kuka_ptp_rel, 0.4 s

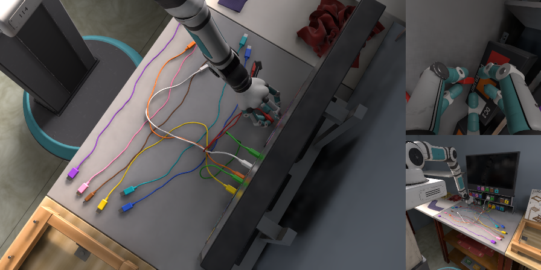R joints -18 81 79 31 -26 21, 742 159 30, 70 -1 -72, 57 -60 57, 37, tips 0 -27 146, 25 -8 147, 16 22 146, -16 21 147, -26 -8 147. Torso joints 875. Base. Camera 748 -245 1274, -11 19 -98, 85 53 1

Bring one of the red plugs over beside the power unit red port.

PTP_REL {A1 -1.08, A2 1.03, A3 -0.63, A4 4.43, A5 -3.55, A6 -0.96}
GRIP(36.8)
